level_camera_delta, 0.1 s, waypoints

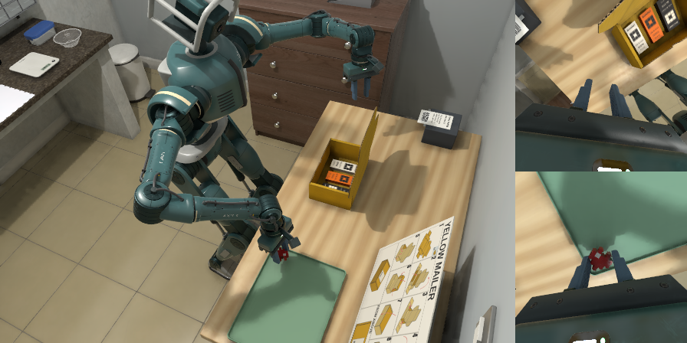R -23 1099 631, 11 99 -8, -58 0 -82, 38. L 281 943 1157, 5 98 -17, -96 0 -27, 33. Base. Camera 1153, -6 75 66, 100 8 0

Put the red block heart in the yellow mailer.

R550450560500499501495 L500500499 B500500500
